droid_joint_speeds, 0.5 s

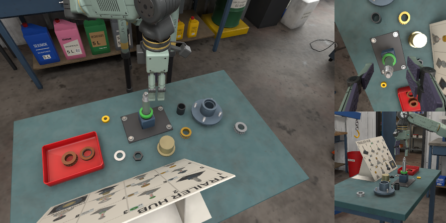R joints 54 113 -69 89 -65 110 -45, 709 -35 209, 0 0 -100, 100 -3 0, 60. Torso joints 607. Base. Camera 1107 -88 642, -57 14 -81, 15 99 7

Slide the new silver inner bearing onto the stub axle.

[-0.49, 0.02, -0.19, -0.07, -0.02, -0.15, 0.34, 0.50, 0.000, 0.000, 0.000, 0.000]
